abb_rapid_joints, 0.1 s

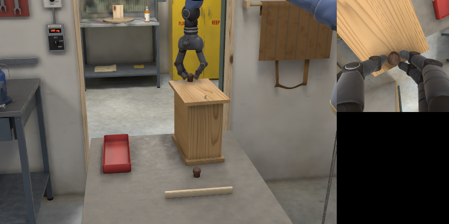R joints 121 49 -118 110 -79 18 166, 717 -330 305, -1 1 -100, 95 -31 -1, 26, tips 0 -25 177, 15 24 178, -15 24 178. Torso joints 794. Base. Camera 668 1509 797, 8 -94 -34, -100 -8 -1
MoveAbsJ [121.0,48.8,-118.3,110.0,-79.0,17.8,166.2], vmax, fine, tool0;
g_MoveTo 26.4;
Set_thumb [0.0,-24.9,176.6];
Set_index [15.2,23.7,178.1];
Set_middle [-15.2,24.3,177.8];
Set_torso [793.6];
Set_base [0.0,0.0,0.0];

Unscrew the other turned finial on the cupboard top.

MoveAbsJ [122.7,48.2,-120.8,110.2,-77.3,18.6,165.5], vmax, fine, tool0;
g_MoveTo 17.5;
Set_thumb [0.0,-19.9,176.6];
Set_index [15.2,19.6,178.1];
Set_middle [-15.2,21.0,177.8];
